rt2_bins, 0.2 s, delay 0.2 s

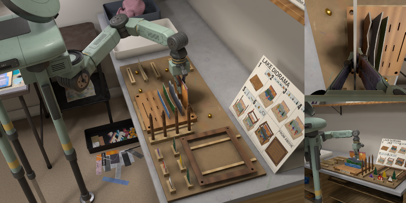R 676 -170 115, -1 -6 -100, -99 14 0, 2. Base. Camera 117 -1370 1126, 25 73 -63, 92 -39 -9

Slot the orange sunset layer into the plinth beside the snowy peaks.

0 129 127 125 129 128 128 255 128 128 128
